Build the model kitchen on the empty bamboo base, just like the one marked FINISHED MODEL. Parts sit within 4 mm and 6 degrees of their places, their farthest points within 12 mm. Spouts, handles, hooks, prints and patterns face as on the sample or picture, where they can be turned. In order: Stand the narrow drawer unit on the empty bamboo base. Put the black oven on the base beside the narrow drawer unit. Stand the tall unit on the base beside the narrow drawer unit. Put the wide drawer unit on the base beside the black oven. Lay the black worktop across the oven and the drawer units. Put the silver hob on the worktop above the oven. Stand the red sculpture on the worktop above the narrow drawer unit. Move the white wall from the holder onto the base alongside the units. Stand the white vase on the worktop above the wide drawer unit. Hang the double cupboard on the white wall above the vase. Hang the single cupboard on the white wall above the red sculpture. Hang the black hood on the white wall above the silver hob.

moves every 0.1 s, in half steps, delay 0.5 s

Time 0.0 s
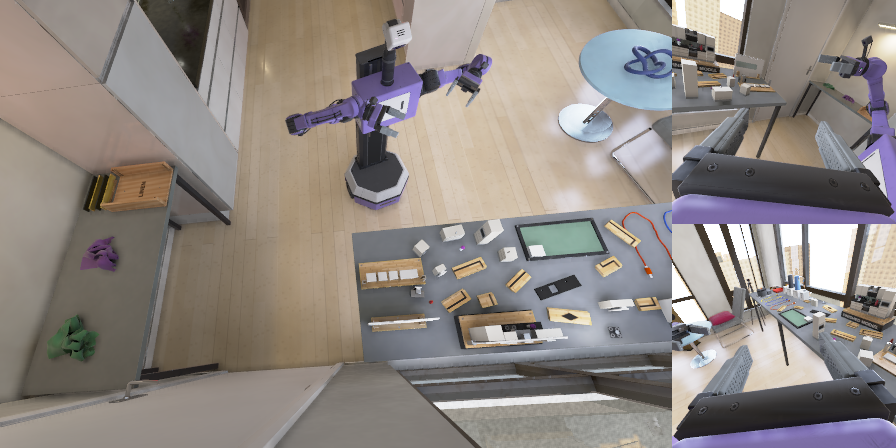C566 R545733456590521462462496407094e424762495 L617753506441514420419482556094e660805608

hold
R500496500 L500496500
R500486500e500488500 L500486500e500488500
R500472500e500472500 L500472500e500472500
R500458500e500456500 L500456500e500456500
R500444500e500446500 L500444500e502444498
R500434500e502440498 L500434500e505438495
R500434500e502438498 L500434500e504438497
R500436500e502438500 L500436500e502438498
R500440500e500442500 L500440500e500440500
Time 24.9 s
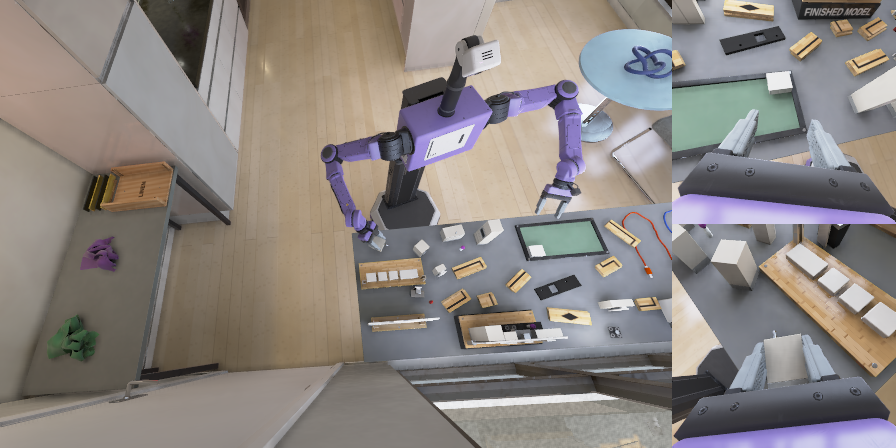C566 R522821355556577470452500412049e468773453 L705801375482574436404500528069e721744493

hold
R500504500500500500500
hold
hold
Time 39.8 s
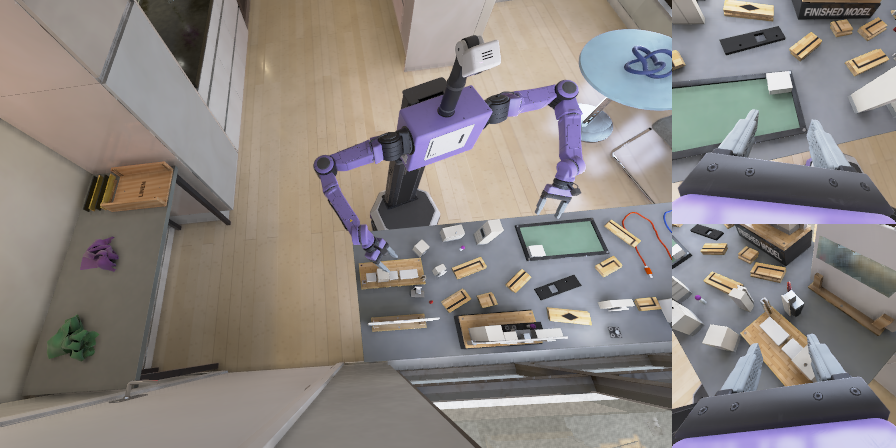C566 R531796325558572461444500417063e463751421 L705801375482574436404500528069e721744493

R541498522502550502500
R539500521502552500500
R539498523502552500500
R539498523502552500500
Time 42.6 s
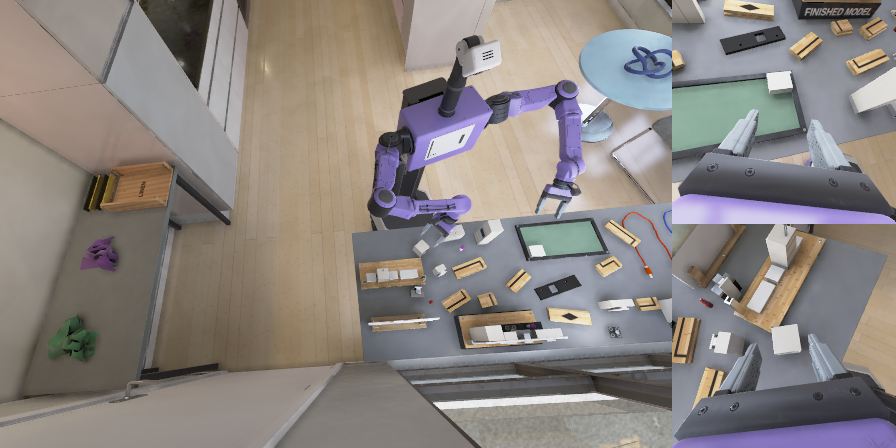C566 R574804353454580462436500577066e519734368 L705801375482574436404500528069e721744493

hold
R491518495
R482536487502500500500
R474554482
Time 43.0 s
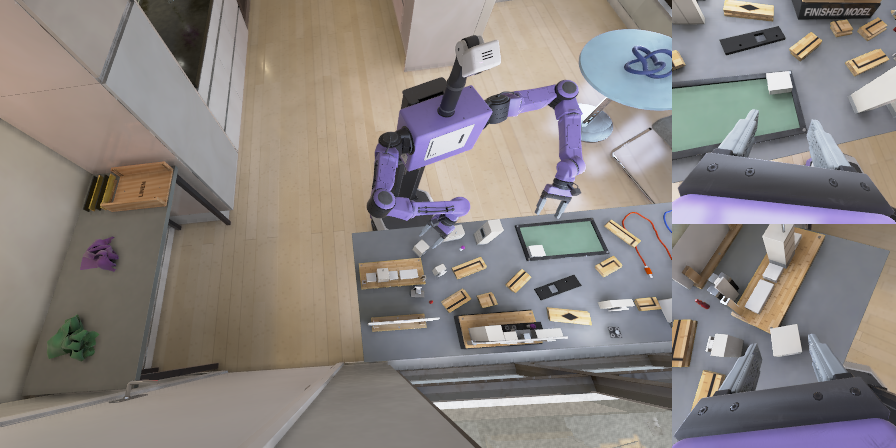C566 R573806352454581463437501578066e518736368 L705801375482574436404500528069e721744493

R471560478
R474554480
R480540485
R487526492
R495516495
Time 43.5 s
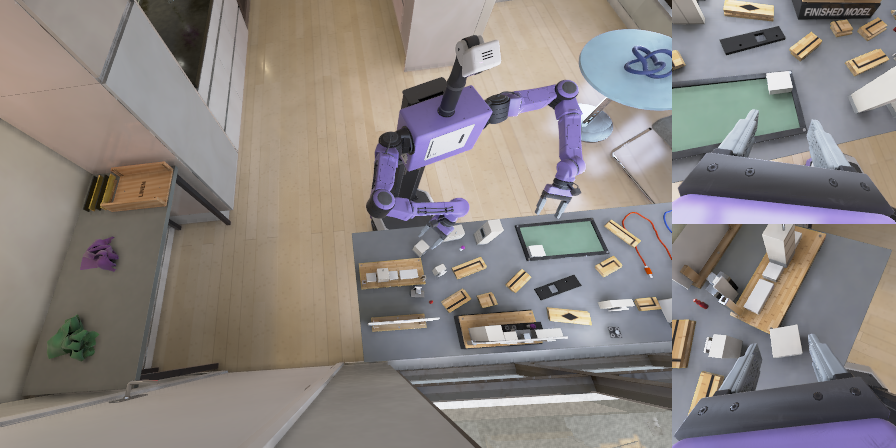C566 R572808351454581463437500578066e518737368 L705801376482574436404500528069e721744493

hold
hold
hold
hold
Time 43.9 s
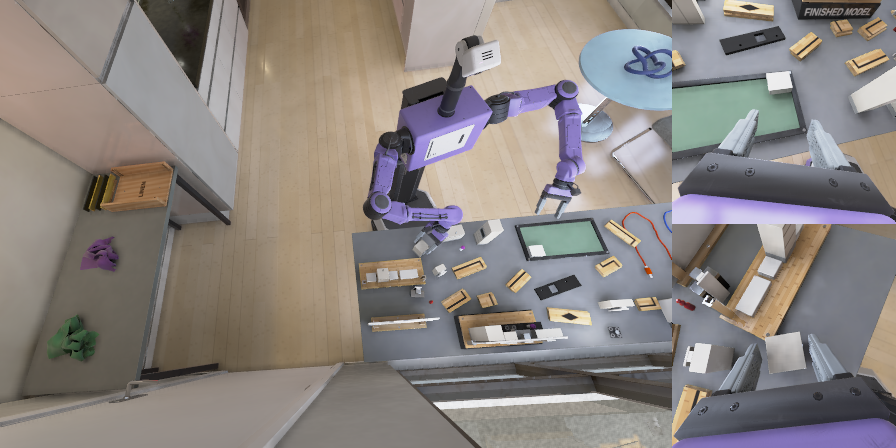C566 R568817348454581463437500578066e515742368 L705801375482575436404500528069e721744493

R500500500500500500460
R500500500500500500460
R500500500500500500460
R500500500500500500490
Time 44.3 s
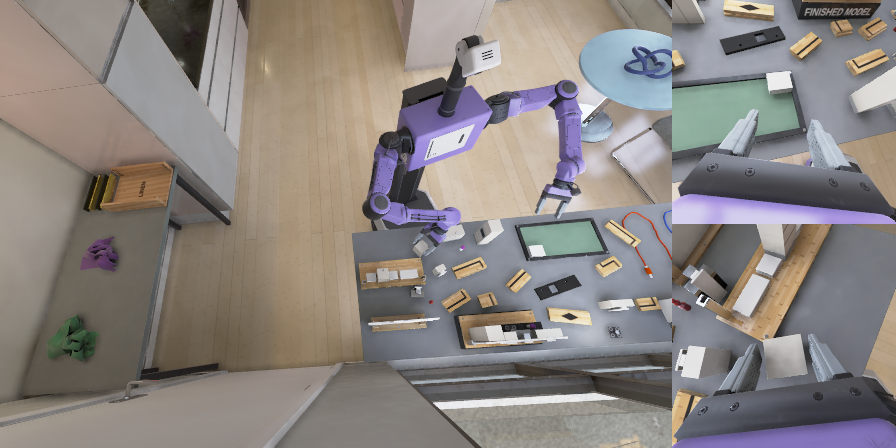C566 R567819347454581463437500578066e514743368 L705801375482574436404500528069e721744493

R498486500500500500490
R498462500500500500490
R497440496500492500500
R493428489500478500500
R486434482500466500500
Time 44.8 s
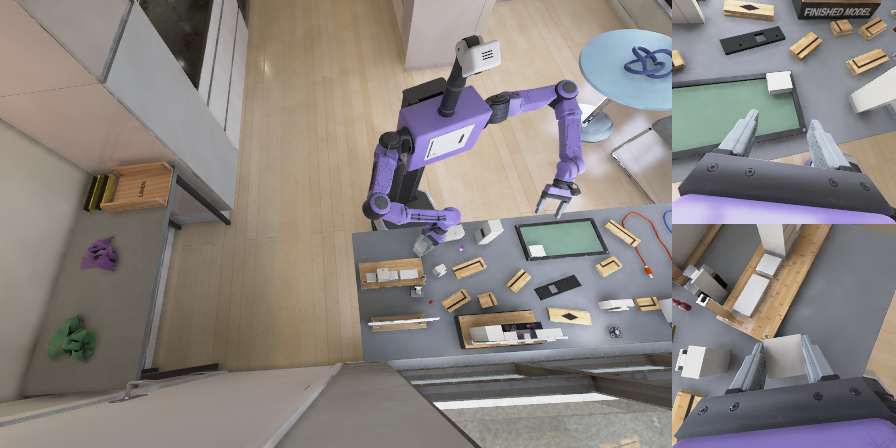C566 R567819347454581463437500578049e514743368 L705801375482574436404500528069e721744493

R483450478500456500500
R481468475500452500500
R481484473500450500500
R483492474500448500500
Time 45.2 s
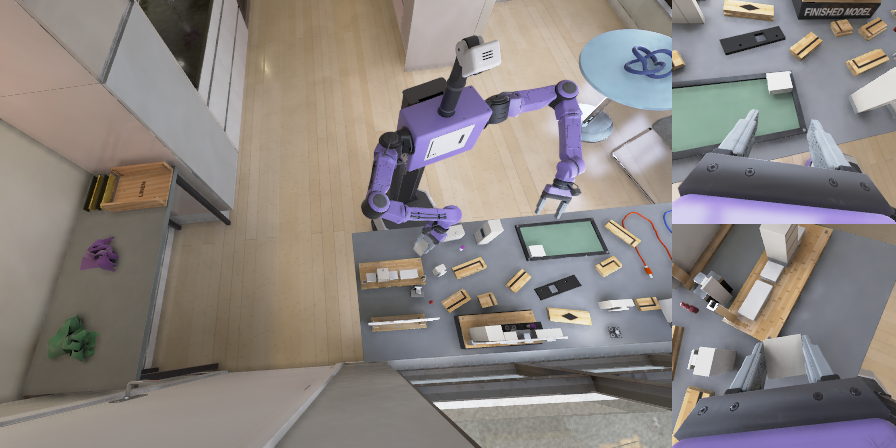C566 R567813347455581462436500576049e513741369 L705801375482574436404500528069e721744493

R483496476500448500500
R483498476498448500500
R483498476498450500500
R483498478498450500500
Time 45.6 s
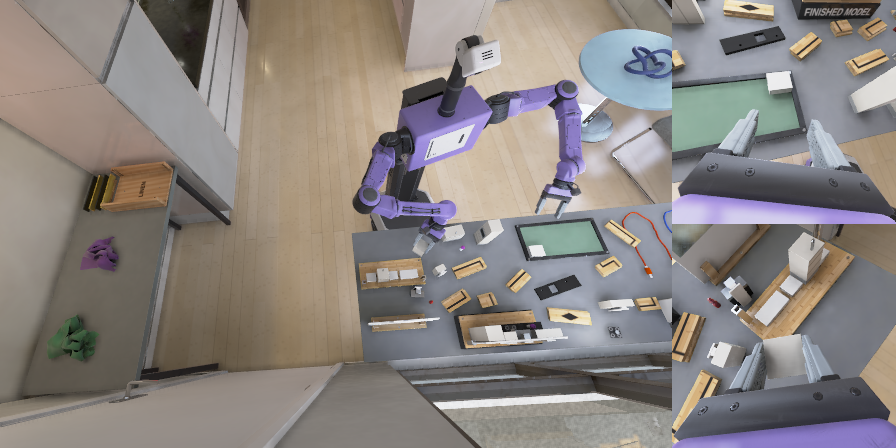C566 R564805343465581453419500559049e505735372 L705801375482574436404500528069e721744493

R483498478500450500500
R483498478500448500500
R483498478500448500500
R485498480500448500500
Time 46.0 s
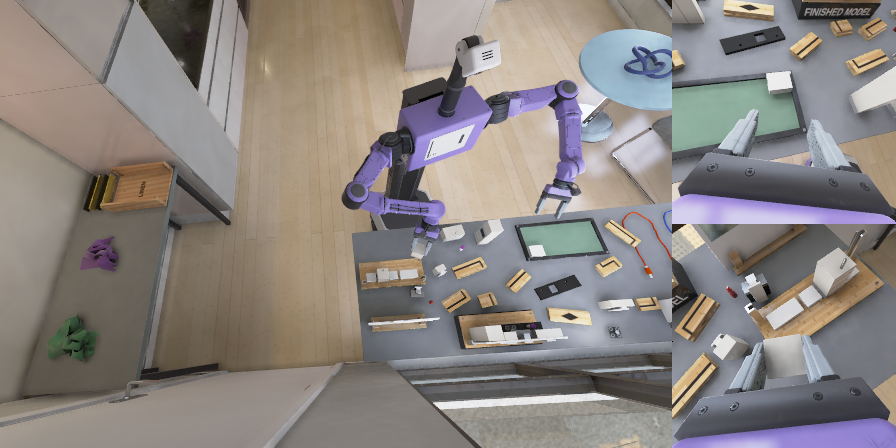C566 R562805339480581445406500534049e494736378 L705801375482574436404500528069e721744493

R485498480500448500500
R485498480500450500500
R483498479498450498500
R483498479498450498500
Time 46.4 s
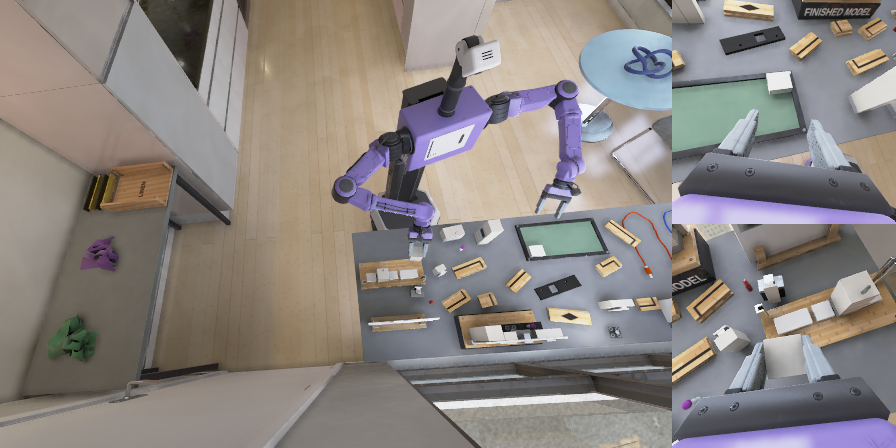C566 R559805335496581442400500506049e484738386 L705801375482574436404500528069e721744493

R483498479498448498500
R482498481500448500500
R482498481500448500500
R482498481500448500500
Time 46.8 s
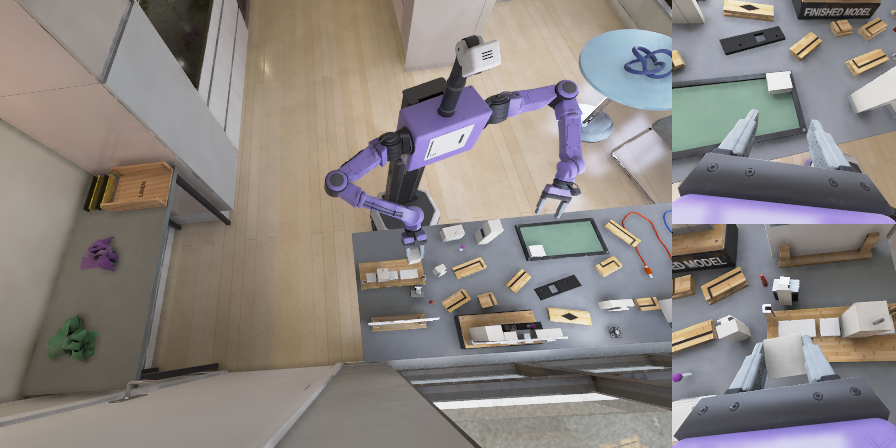C566 R557805332513581443402500478049e475741395 L705801375482574436404500528069e721744493

R482498481498448500500
R482498481498448500500
R480498483498450500500
R480498483500448500500
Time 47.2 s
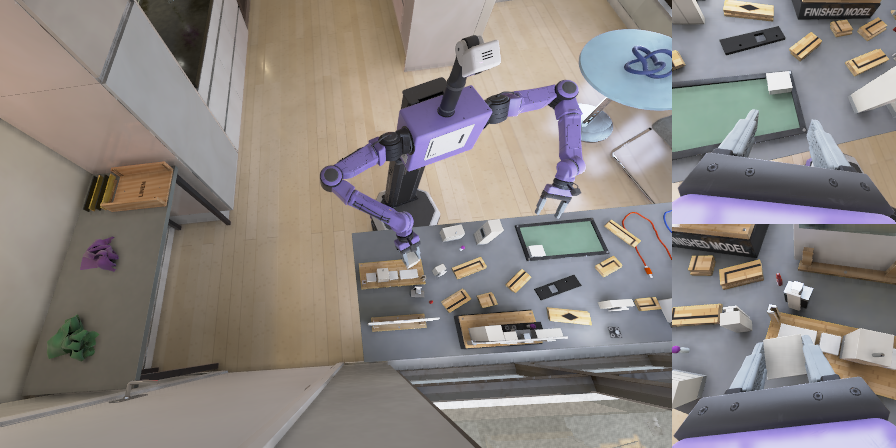C566 R554805329529581449413500451049e470743402 L705801375482574436404500528069e721744493

R480498485500448500500
R482496485500448500500
R480496485500448500500
R480496485500448500500
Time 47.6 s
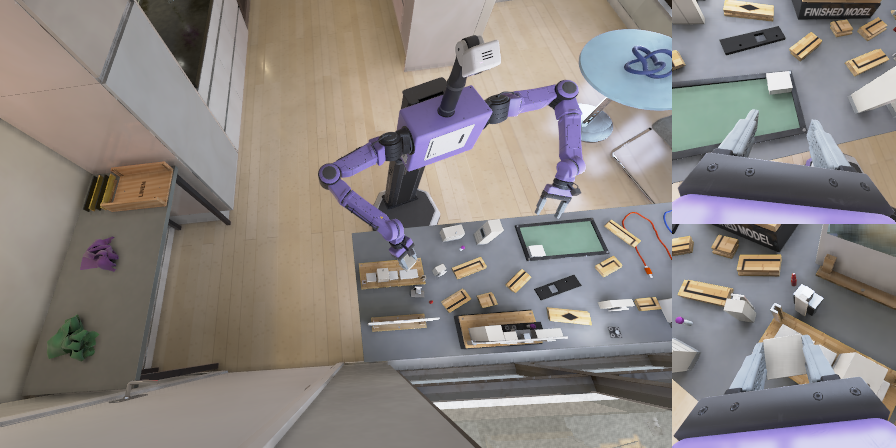C566 R551805326542581459430500429049e469744406 L705801375482574436404500528069e721744493

R480498485500448498500
R480498485498448498500
R478498485498448500500
R478504487498450500500
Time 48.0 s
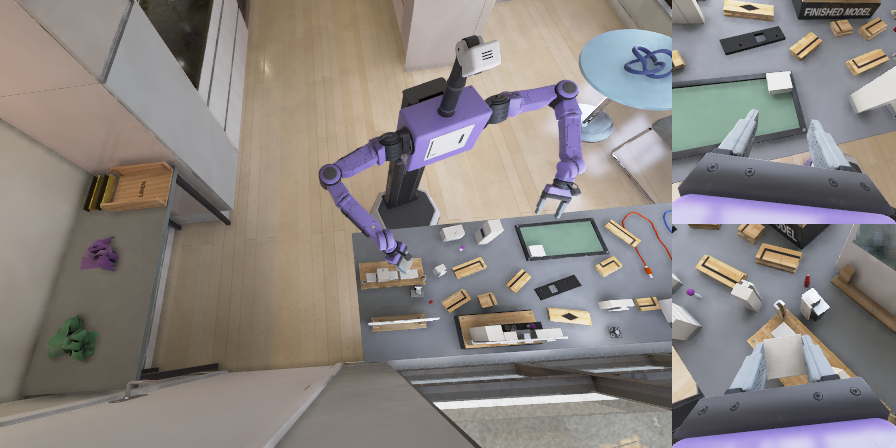C566 R548804324551581473453500412049e469744404 L705801375482574436404500528069e721744493

R476514487500454500500
R479526491500464500500e525506463
R483532494
R488528498
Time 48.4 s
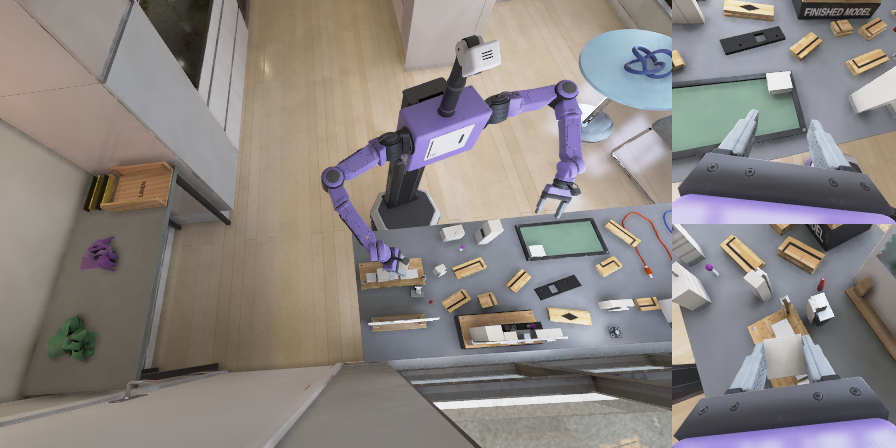C566 R544804321558581488479501402049e472742400 L705801375482574436404500528069e721744493

R492520499
R496512501
R498506500
hold
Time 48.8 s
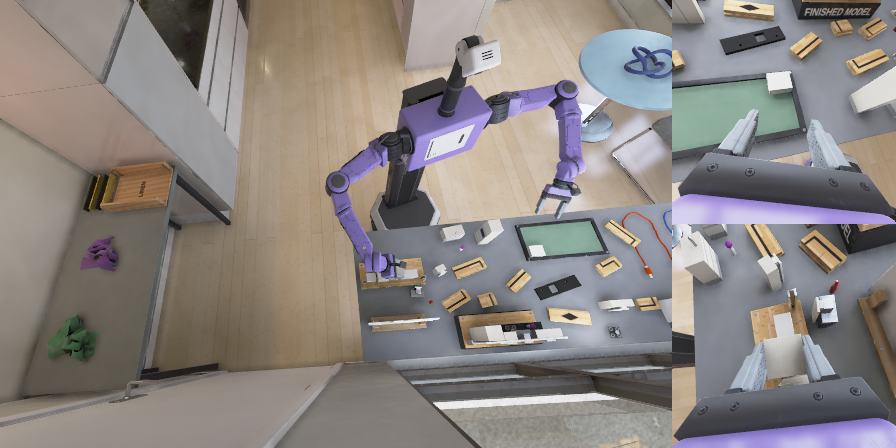C566 R541807319559581502503501400049e476741393 L705801375482574436404500528069e721744493

hold
R500500500500498500500
hold
hold
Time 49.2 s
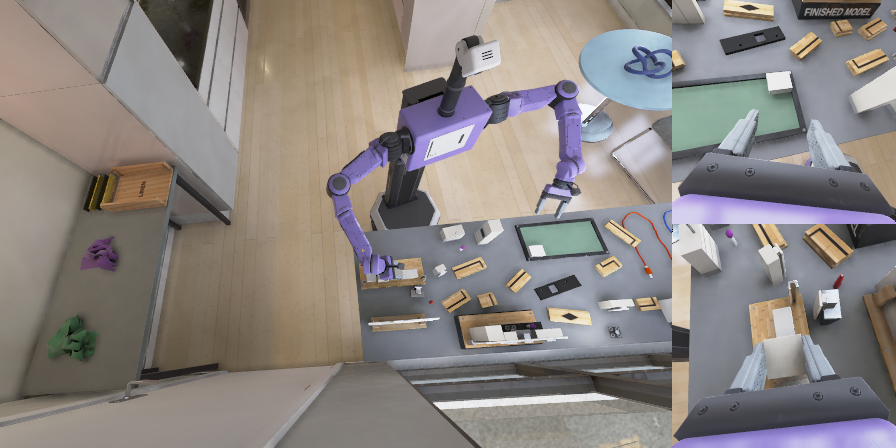C566 R540810319559581504506500400049e477742392 L705801375482574436404500528069e721744493

hold
hold
R496502501
R492504501
R488506500
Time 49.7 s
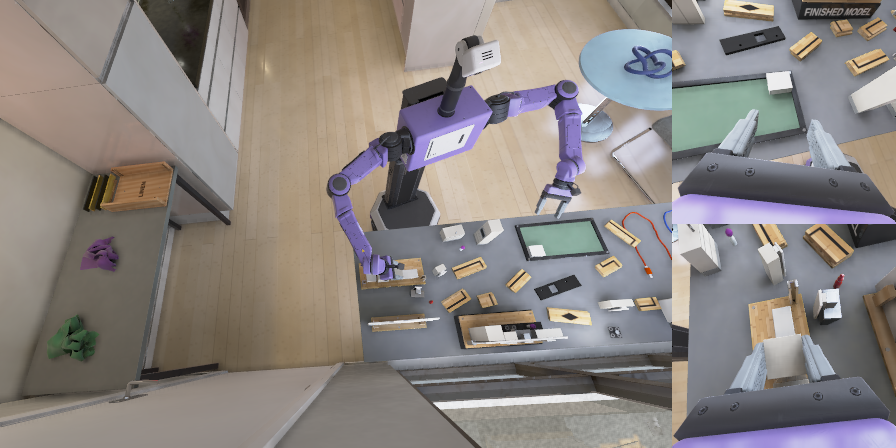C566 R540810319559581504506500400049e478742392 L705801375482574436404500528069e721744493

R488508500
R490510501
R494512501
R498514500
R500514500
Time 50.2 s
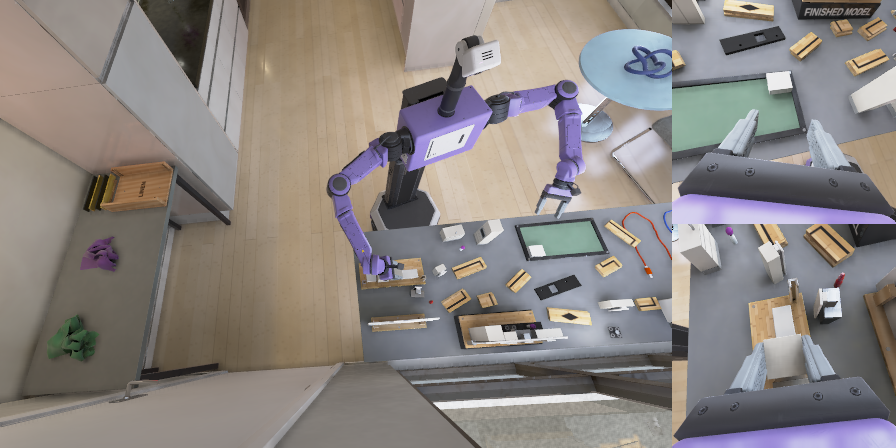C566 R539811319559581504506500400049e478743392 L705801375482574436404500528069e721744493

R500516500
R500514500
R500516500
R500514500
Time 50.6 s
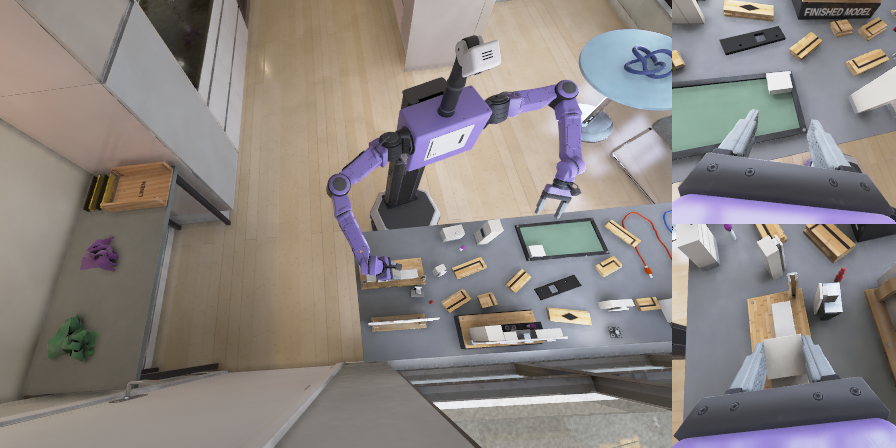C566 R537813319559581504506500400049e477743392 L705801375482574436404500528069e721744493

hold
R500506502
hold
hold
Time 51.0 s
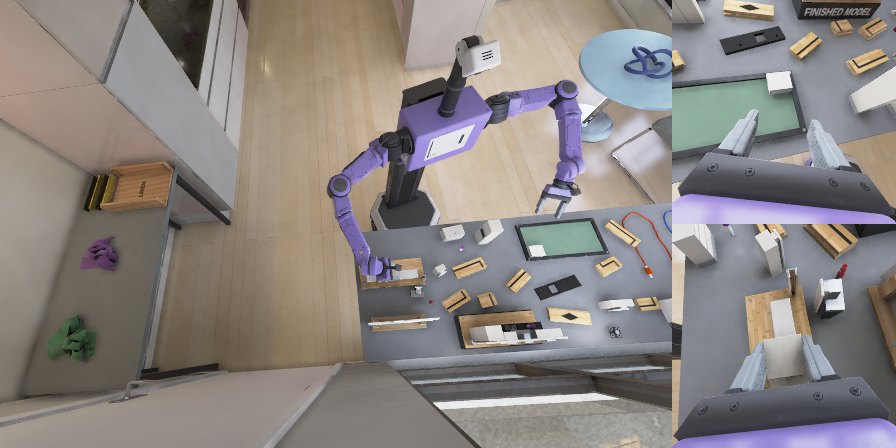C566 R537815319559581504506500400049e478743391 L705801375482574436404500528069e721744493

R500500498500500500500
hold
hold
hold
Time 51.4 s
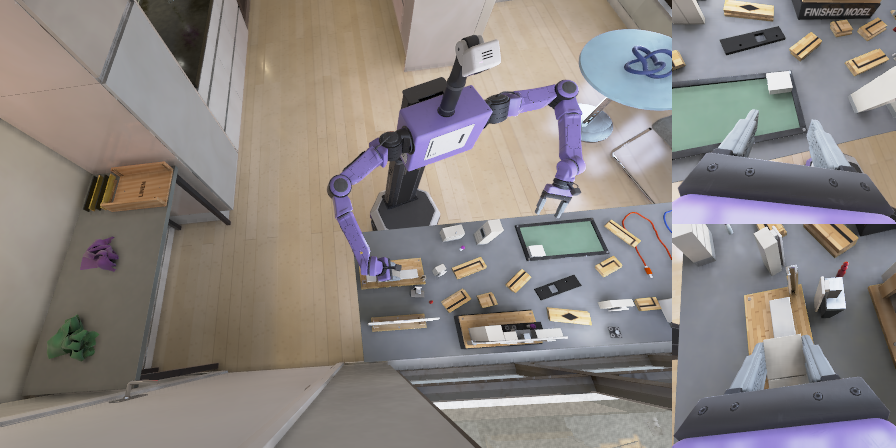C566 R537816319559581504506500400049e478744391 L705801376482574436404500528069e721744493

R500500500
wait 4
R500500500500500500511
hold
hold
hold
R496490501
R488470500
R482444502
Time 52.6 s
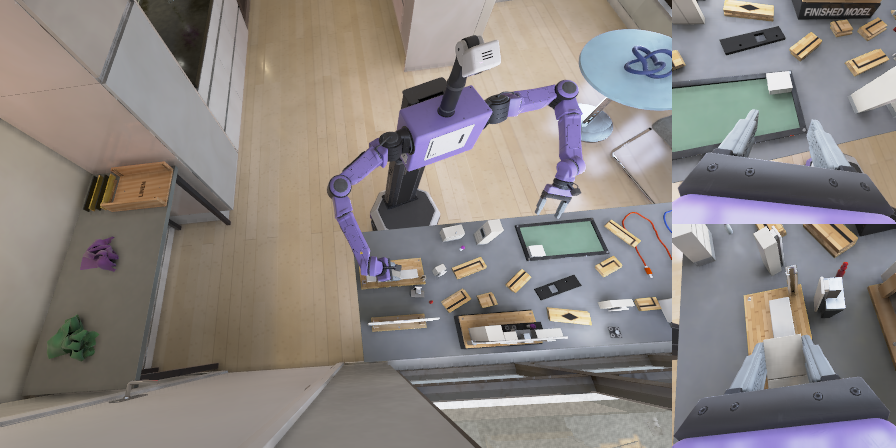C566 R537816319559581504506500400049e478744391 L705801375482574436404500528069e721744493

R479416503
R504410515
R549420529500498500500
R591440541500498500503
R617454546
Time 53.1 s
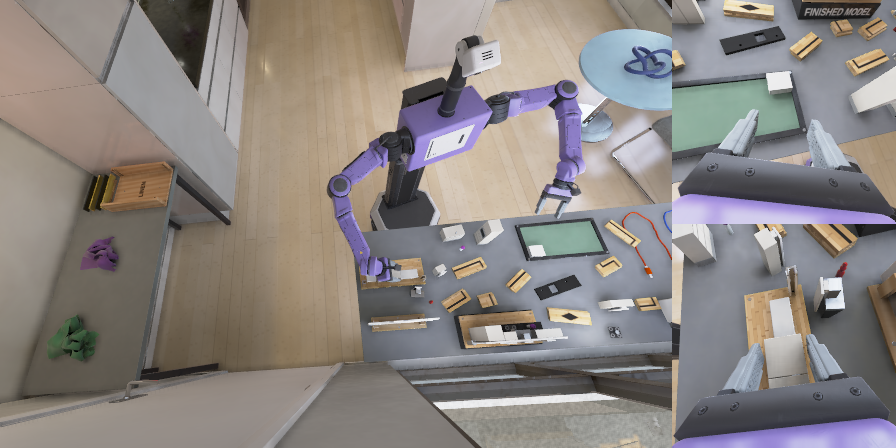C566 R537815319559581504506500400060e478743392 L705801375482574436404500528069e721744493

R629462550502498500503
R630466552
R632466554500498498500
R632468554
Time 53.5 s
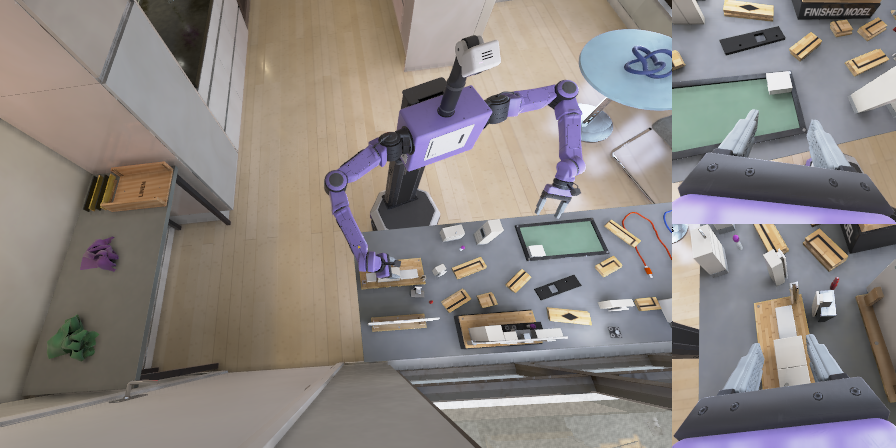C566 R537802321559581503506500400060e475741395 L705801375482574436404500528069e721744493

R632468554500498498500
R632466554500498498500
R632466552500498498504
R632466552
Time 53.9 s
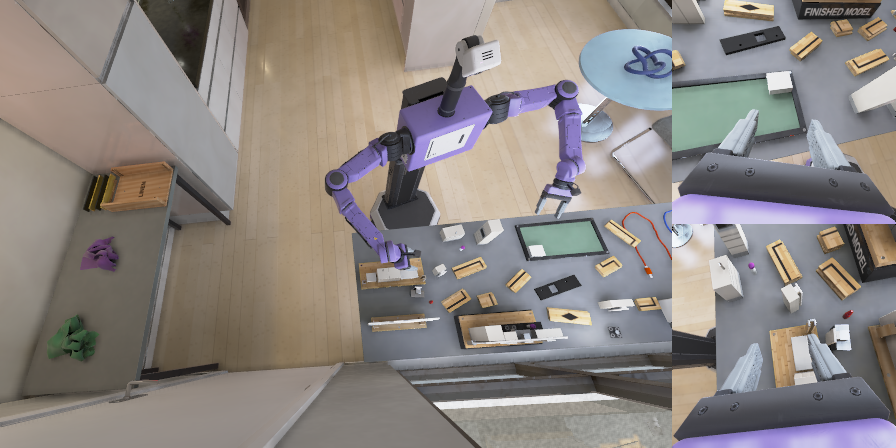C566 R556795328558581504507500400064e476739394 L705801375482575436404500528069e721744493

R632468552500498498505
R632468554
R632468554500498498500
R632466554
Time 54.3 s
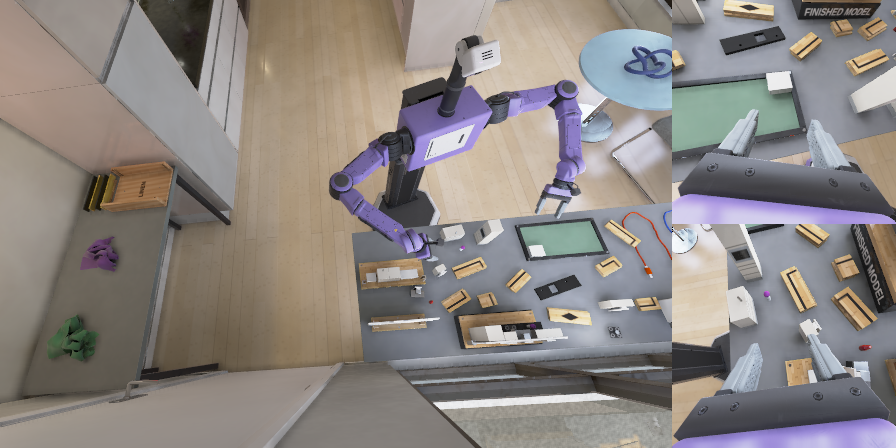C566 R577790337559581505508500400064e482736388 L705801375482575436404500528069e721744493

R632466552500498498503
R632466552
R627470549
R617474546
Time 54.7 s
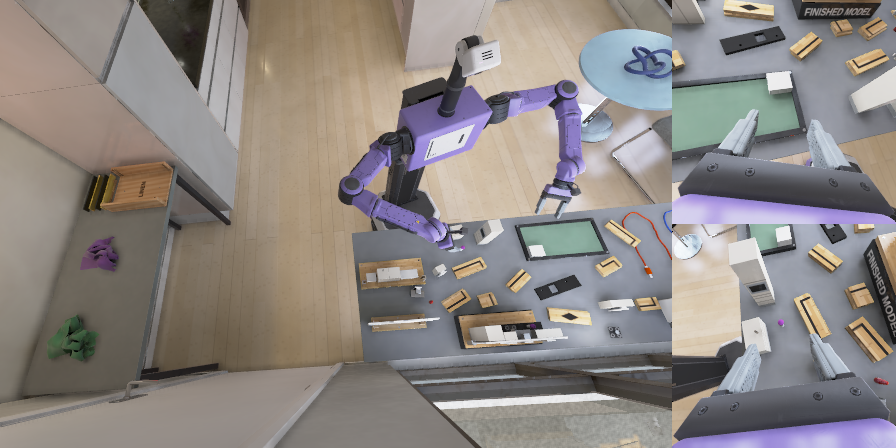C566 R598785345559581506509500400069e492731380 L705801375482575436404500528069e721744493

R594486537
R566498523
R539508511
R520510503
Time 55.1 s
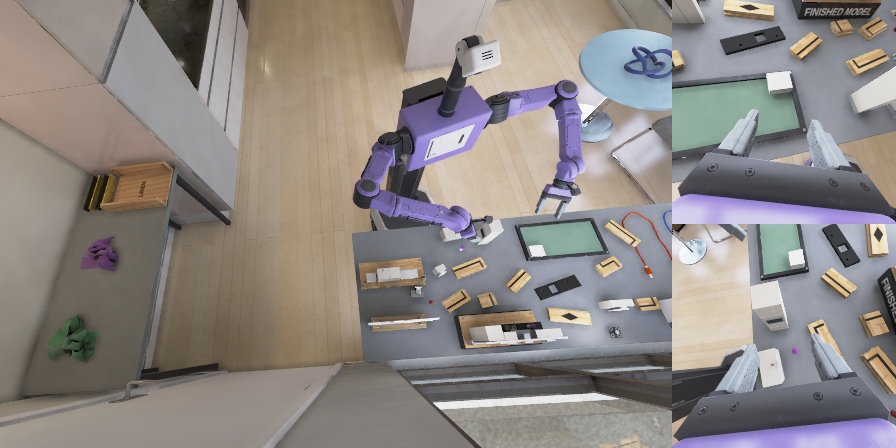C566 R619780353559581506510501401072e507726373 L705801375482575436404500528069e721744493

R508508499
hold
hold
hold
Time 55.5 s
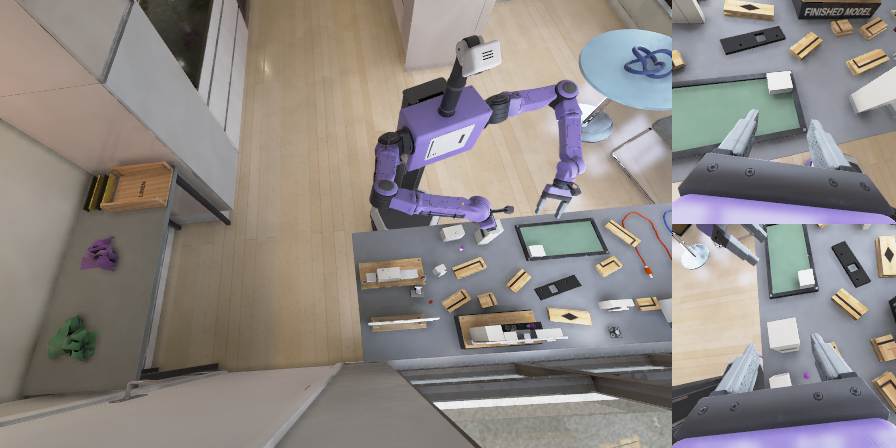C566 R636777360559580507510501401072e521722370 L705801375482574436404500528069e721744493

R510518503
R522538505498500498500
R532556504
R538564503
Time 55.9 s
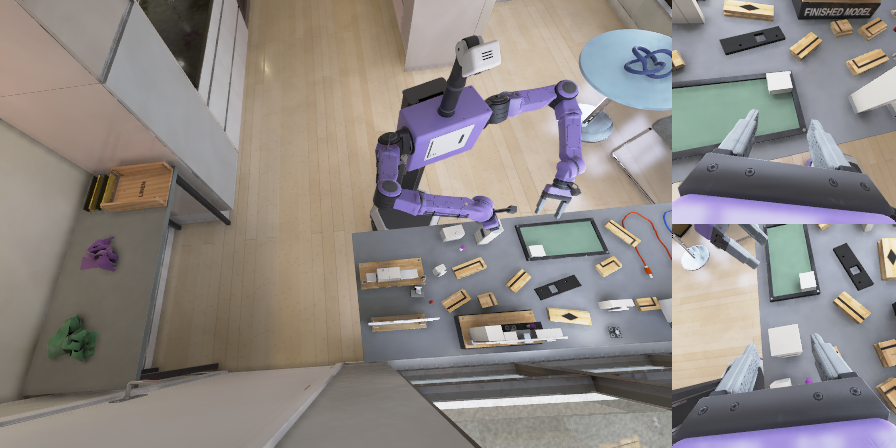C566 R638778360559580506510500401072e523723369 L705801375482574436404500528069e721744493

R534556503
R526544503
R516528502
R508516503
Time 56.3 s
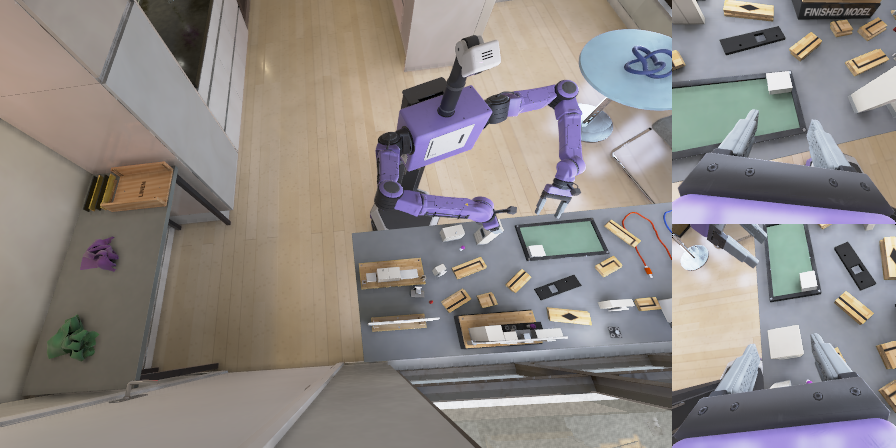C566 R640782361560580506510500401072e525724369 L705801375482574436404500528069e721744493

hold
hold
hold
hold
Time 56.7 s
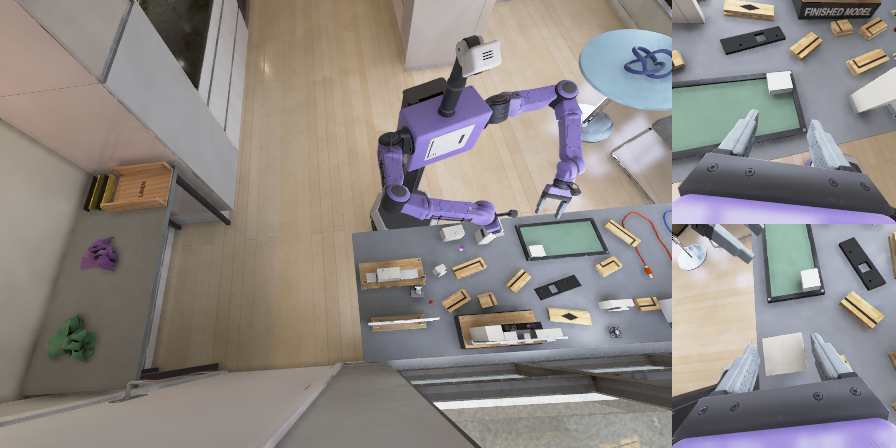C566 R646790361560580506510500401072e531728367 L705801375482574436404500528069e721744493

R500500500500500500460
R500500500500500500460
R500500500500500500460
R500500500500500500490
R500488500500500500490
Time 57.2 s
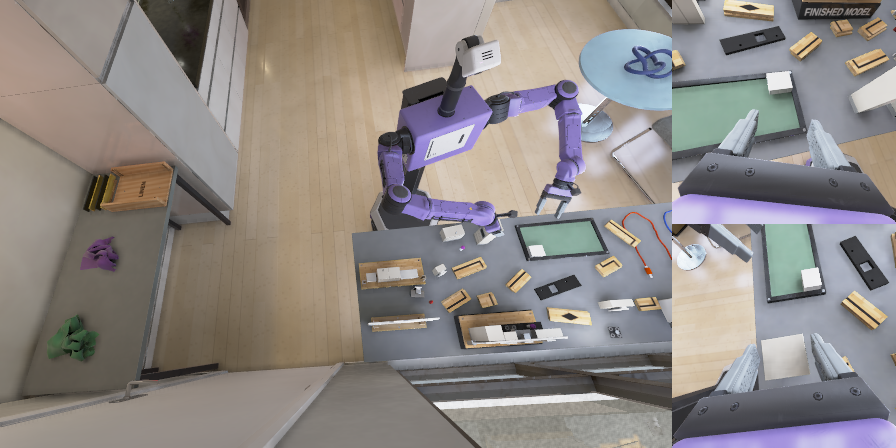C566 R646792361560580506510500401072e532729367 L705801375482574436404500528069e721744493

R500466500500500500490
R500432500
R500400500
R492378501500502500500
R477370503500506500500
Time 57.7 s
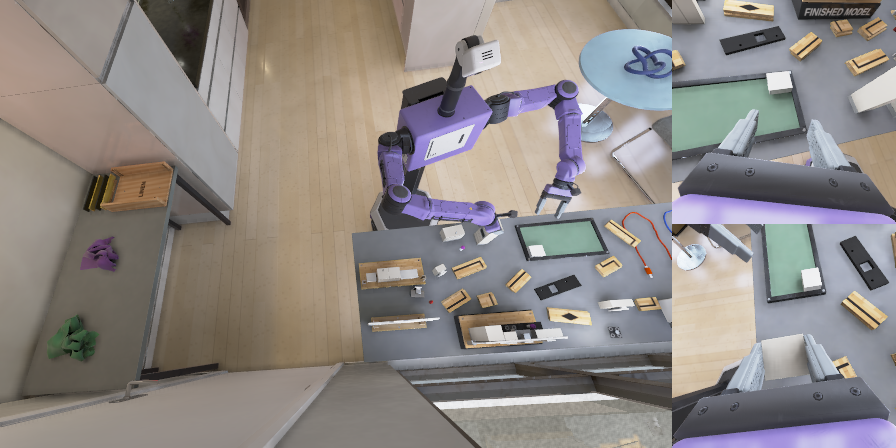C566 R646792361560580506510500401054e532729367 L705801375482574436404500528069e721744493

R449386503500514498500
R415416503500526498500
R383448500500536498500
R365474498500542500500
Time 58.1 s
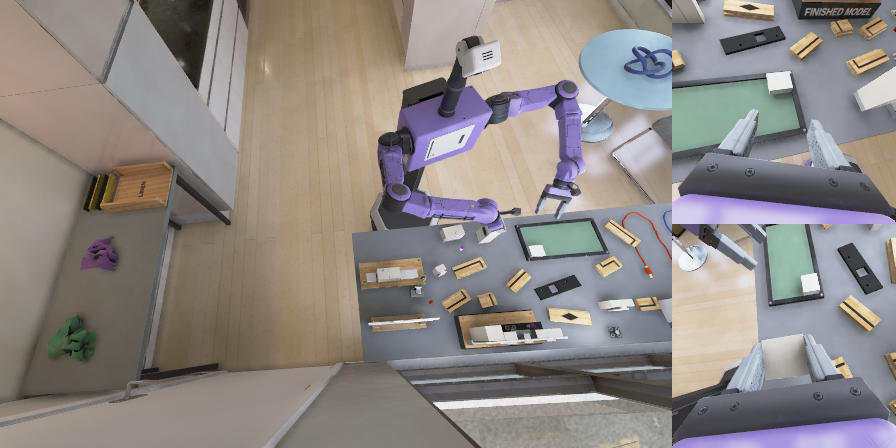C566 R646784361560580506510500401054e531725368 L705801375482575436404500528069e721744493

R357490497500544500500
R356498493502544500500
R356500489502546500500
R355502485502546500500
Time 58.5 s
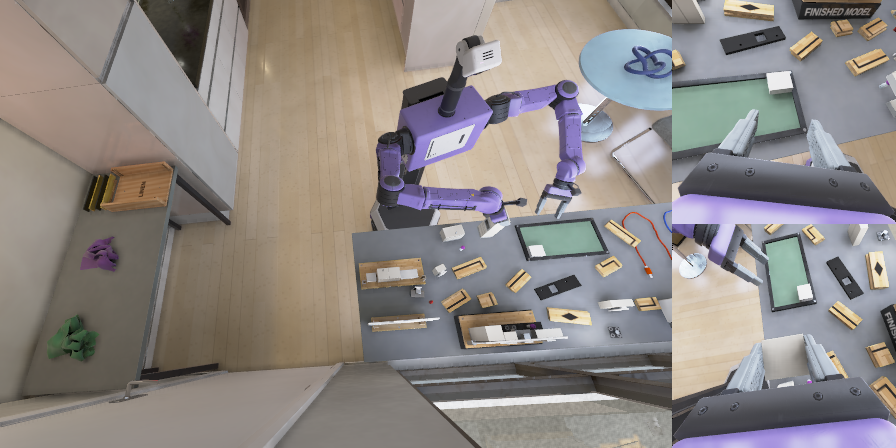C566 R640766362560580502504500400054e523717371 L706801375481574436404500528069e721744493

R353502482500546500500
R354502478500546500500
R354500474502548500500
R357500471502548500500
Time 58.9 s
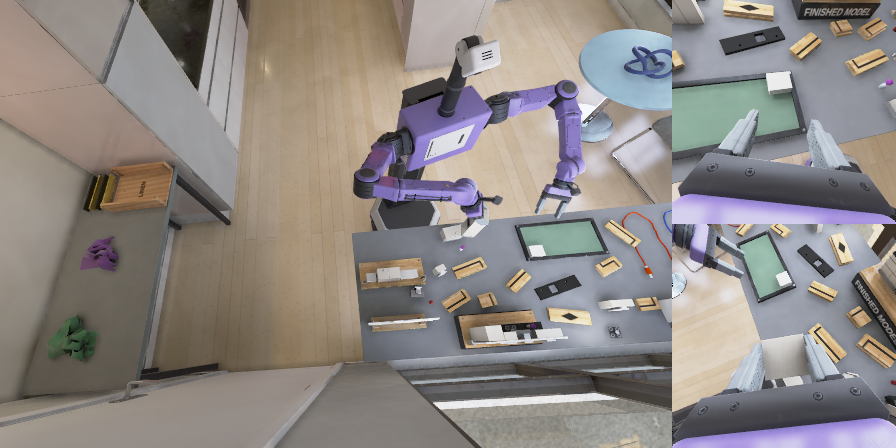C566 R618762361560579488480499402054e503715379 L705801375482574436404500528069e721744493

R357502467502548500500
R357502465500546500500
R356502460500546500500
R357502457500548500500
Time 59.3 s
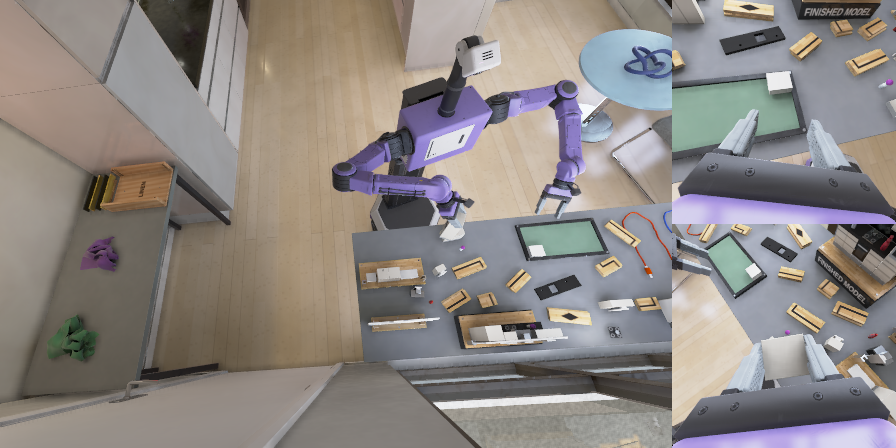C566 R595762358555579473457500410054e483721391 L705801375482574436404500528069e721744493

R357502453502548500500
R360500447502548500500
R360500445502546500500
R361502441500546500500
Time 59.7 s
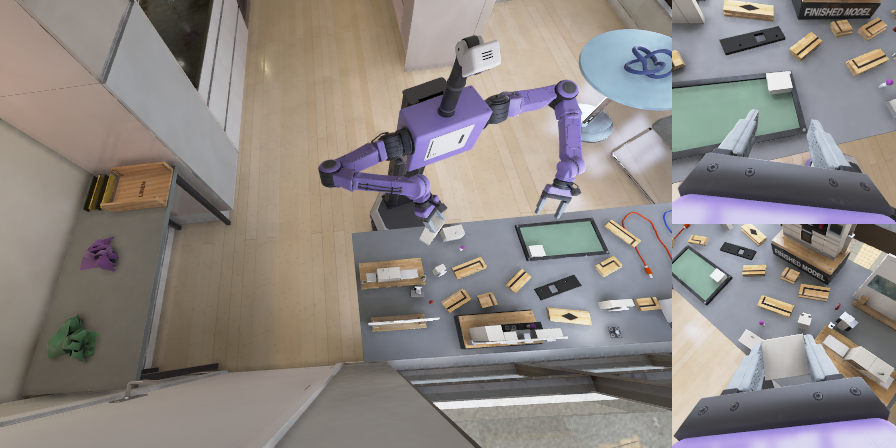C566 R572762352546579461435500424054e470735404 L705801375482574436404500528069e721744493

R361502439500546500500
R361502435500546500500
R364500433500546502500
R364502431500546502500
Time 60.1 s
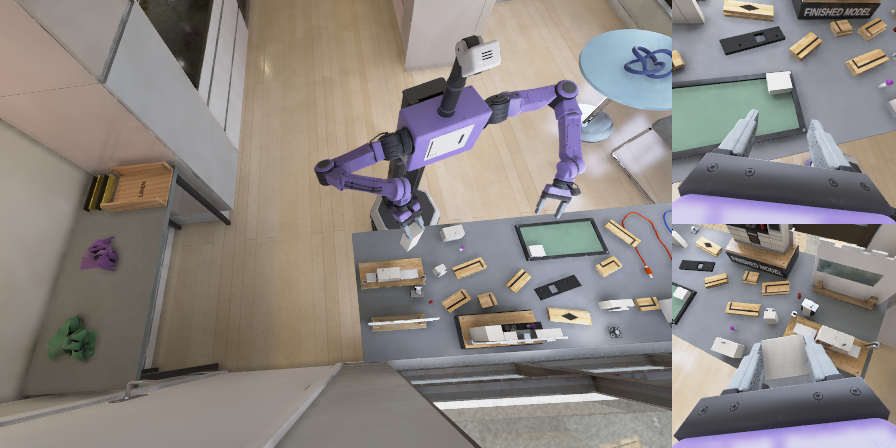C566 R550762345535579450418500443054e465749414 L705801375482574436404500528069e721744493

R378520435500542502500
R397550442500536500500
R427580458500526500500
R459598472e499518522
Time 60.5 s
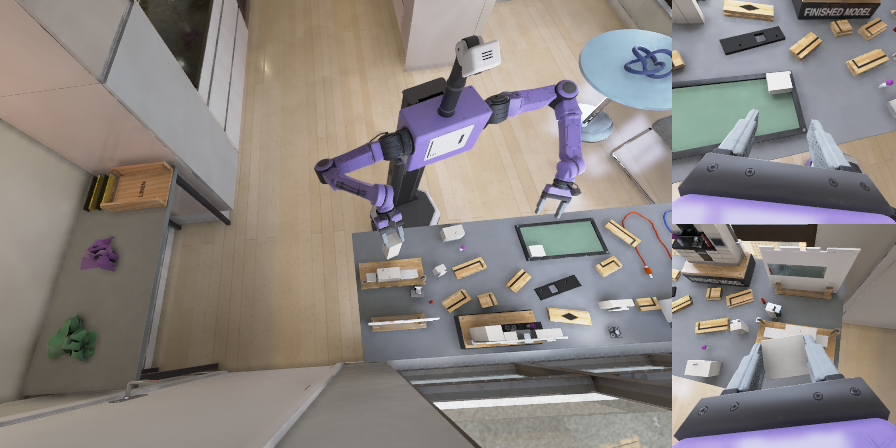C566 R528762335522580444407501464054e464756420 L705801375482574436404500528069e721744493

R484592486e500512518
R499572492
R503546496
R504526499
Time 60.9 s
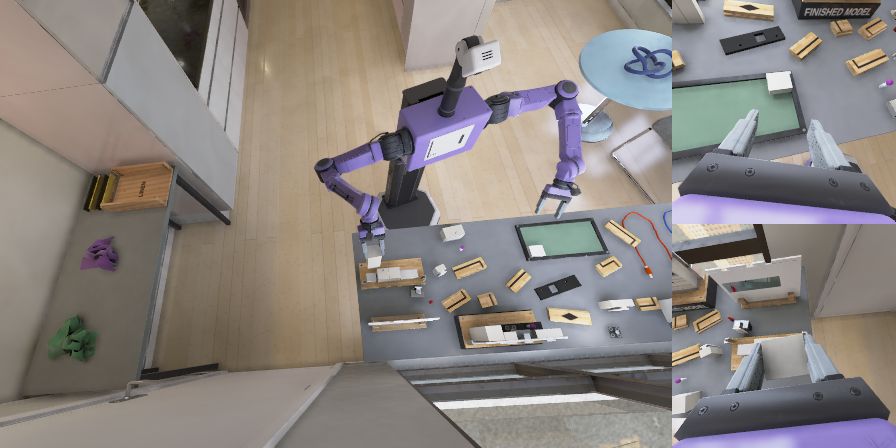C566 R509765324508580440401501487054e464757422 L705801375482574436404500528069e721744493

R502512500
hold
hold
hold
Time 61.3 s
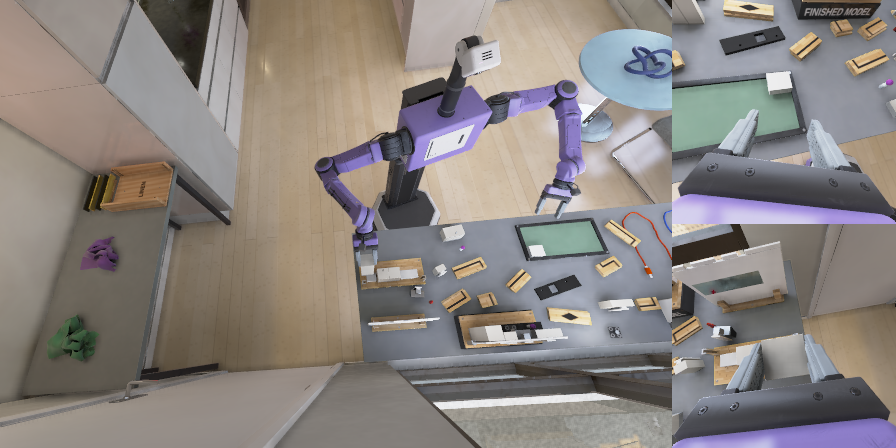C566 R504779320505580440400501493054e464759425 L705801375482575436404500528069e721744493

hold
R502498498
R505500495
R507500491
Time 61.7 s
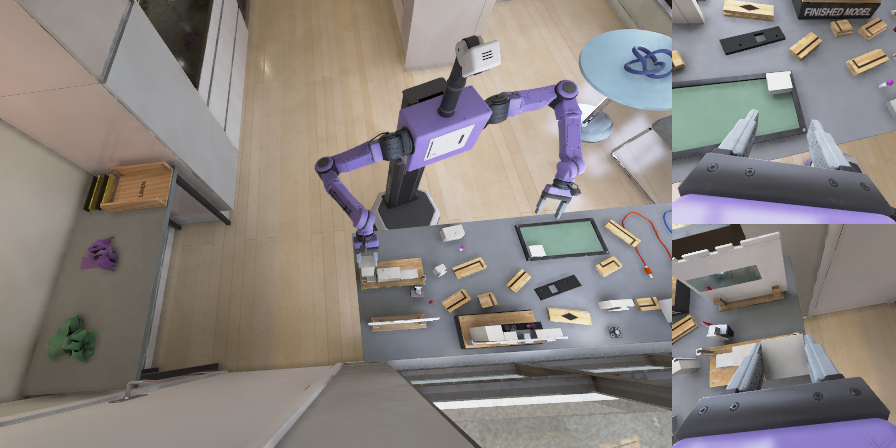C566 R504783320504580440400500493054e464760425 L705801375482575436404500528069e721744493

R510500489
R510498489
R510498489
R510498489
R510500489
